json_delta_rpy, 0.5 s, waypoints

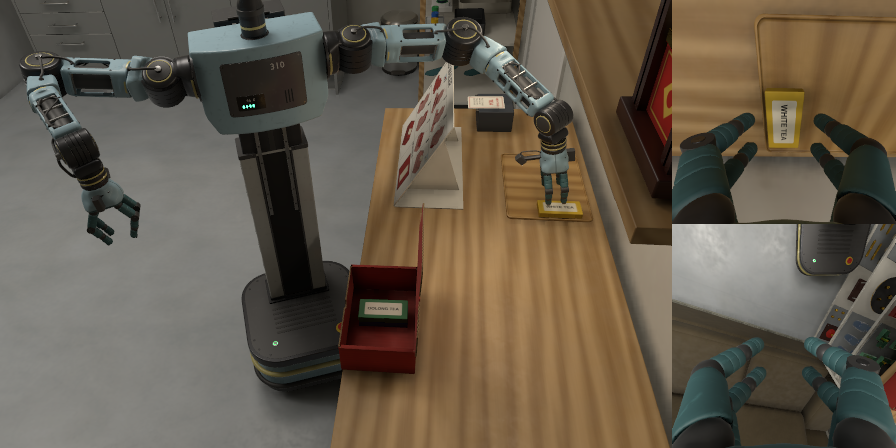R 332 -392 203, 9 8 -99, 0 100 8, 41, tips 18 -28 131, 19 29 131, -19 29 131, -19 -28 131. L 368 682 77, 6 16 -98, -93 36 0, 60, tips 19 39 131, 19 -38 131, -19 -38 131, -19 39 131. Base. Camera 1394 -68 1033, -74 12 -66, 23 97 -8

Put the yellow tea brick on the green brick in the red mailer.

{"right": {"position": {"x": -0.4, "y": -0.1, "z": 0.1}, "thumb": {"thumb_x": 0.0, "thumb_y": 0.3, "thumb_z": 0.2}, "index": {"index_x": 0.0, "index_y": 0.1, "index_z": 0.0}, "middle": {"middle_x": 0.0, "middle_y": 0.3, "middle_z": -0.1}, "ring": {"ring_x": 0.0, "ring_y": -0.1, "ring_z": 0.1}}, "left": {"position": {"x": 4.6, "y": 6.0, "z": -54.3}, "rotation": {"roll": -6.3, "pitch": 2.4, "yaw": -0.2}, "grip": 0.55, "thumb": {"thumb_x": 0.0, "thumb_y": 0.2, "thumb_z": 0.0}, "index": {"index_x": 0.0, "index_y": -0.3, "index_z": 0.0}, "middle": {"middle_x": 0.0, "middle_y": 0.5, "middle_z": 0.1}, "ring": {"ring_x": 0.0, "ring_y": 0.8, "ring_z": 0.1}}, "base": {"forward": 0.0, "left": 0.1, "turn_left": 0.0}}
